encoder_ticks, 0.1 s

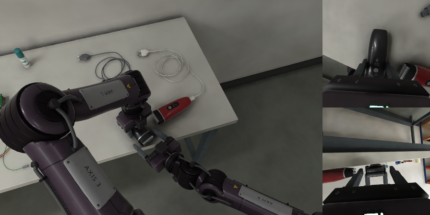R joints 56 -14 -101 71 3 -20 65, 382 406 24, 30 90 -32, -95 32 2, 78. L joints -29 127 -5 105 -46 24 12, 402 456 20, -4 -3 -100, 94 -35 -3, 53. Torso joints 684. Camera 105 215 834, 45 22 -87, 46 -89 1
2688,1892,900,2861,2081,1816,2784,78,1720,3491,1996,3245,1521,2322,2181,53,684

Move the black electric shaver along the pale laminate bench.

2687,1891,901,2861,2082,1811,2784,38,1717,3491,1997,3242,1522,2324,2181,71,684
